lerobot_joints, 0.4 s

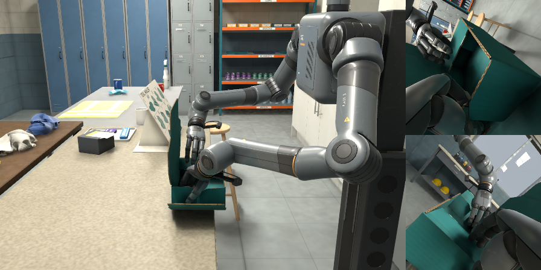R joints 9 42 -26 102 97 -61 -79, 467 -113 851, 12 38 -92, -5 92 38, 50, tips 17 14 124, 27 80 125, 6 80 125, -16 80 121. L joints 5 43 -43 112 43 -37 -50, 482 103 809, 46 -1 -89, -10 99 -6, 0, tips 17 -37 123, 24 -52 124, 6 -52 123, -13 -49 120. Torso joints 734. Base. Camera 409 1140 1325, 3 -96 -29, -100 -3 0
{"right_j1.pos": 9.4, "right_j2.pos": 42.3, "right_j3.pos": -26.0, "right_j4.pos": 102.1, "right_j5.pos": 96.6, "right_j6.pos": -61.0, "right_j7.pos": -79.1, "right_grip.pos": 52, "right_thumb_x.pos": 16.8, "right_thumb_y.pos": 13.5, "right_thumb_z.pos": 123.7, "right_index_x.pos": 26.6, "right_index_y.pos": 80.2, "right_index_z.pos": 124.7, "right_middle_x.pos": 5.6, "right_middle_y.pos": 79.9, "right_middle_z.pos": 125.0, "right_ring_x.pos": -15.6, "right_ring_y.pos": 80.2, "right_ring_z.pos": 120.9, "left_j1.pos": 4.7, "left_j2.pos": 42.9, "left_j3.pos": -43.0, "left_j4.pos": 111.8, "left_j5.pos": 42.9, "left_j6.pos": -37.1, "left_j7.pos": -50.4, "left_grip.pos": 0, "left_thumb_x.pos": 17.1, "left_thumb_y.pos": -37.1, "left_thumb_z.pos": 123.2, "left_index_x.pos": 23.9, "left_index_y.pos": -51.5, "left_index_z.pos": 124.5, "left_middle_x.pos": 5.6, "left_middle_y.pos": -51.7, "left_middle_z.pos": 122.8, "left_ring_x.pos": -12.8, "left_ring_y.pos": -49.1, "left_ring_z.pos": 120.3, "t1.pos": 733.8, "forward.pos": 0.0, "left.pos": 0.0, "turn_left.pos": 0.0}

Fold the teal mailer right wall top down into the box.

{"right_j1.pos": 10.6, "right_j2.pos": 43.0, "right_j3.pos": -33.2, "right_j4.pos": 104.6, "right_j5.pos": 80.3, "right_j6.pos": -54.6, "right_j7.pos": -71.0, "right_grip.pos": 35, "right_thumb_x.pos": 16.8, "right_thumb_y.pos": 20.5, "right_thumb_z.pos": 122.7, "right_index_x.pos": 26.5, "right_index_y.pos": 75.8, "right_index_z.pos": 123.8, "right_middle_x.pos": 5.6, "right_middle_y.pos": 76.4, "right_middle_z.pos": 124.1, "right_ring_x.pos": -14.6, "right_ring_y.pos": 73.4, "right_ring_z.pos": 120.9, "left_j1.pos": 5.7, "left_j2.pos": 42.6, "left_j3.pos": -43.4, "left_j4.pos": 110.5, "left_j5.pos": 44.1, "left_j6.pos": -37.2, "left_j7.pos": -50.8, "left_grip.pos": 0, "left_thumb_x.pos": 20.1, "left_thumb_y.pos": -52.1, "left_thumb_z.pos": 118.2, "left_index_x.pos": 22.9, "left_index_y.pos": -35.6, "left_index_z.pos": 116.7, "left_middle_x.pos": 5.6, "left_middle_y.pos": -50.1, "left_middle_z.pos": 122.5, "left_ring_x.pos": -12.9, "left_ring_y.pos": -46.4, "left_ring_z.pos": 119.6, "t1.pos": 733.0, "forward.pos": 0.0, "left.pos": 0.0, "turn_left.pos": -0.1}
